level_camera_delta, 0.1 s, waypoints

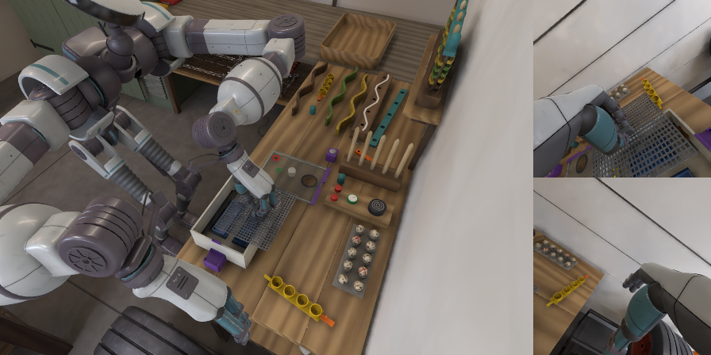R -116 596 171, -1 100 0, 90 1 -44, 119, tips 21 -14 152, 30 130 154, 6 130 155. L -39 730 485, 3 100 0, -88 3 48, 6, tips 21 -44 153, 33 -71 154, 8 -70 154. Base. Camera 880, -1 78 63, 100 2 0

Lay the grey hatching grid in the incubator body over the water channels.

R500500500500500499500t500500500 L440515522501500500494t503479492i498510496m500509495 B500500500
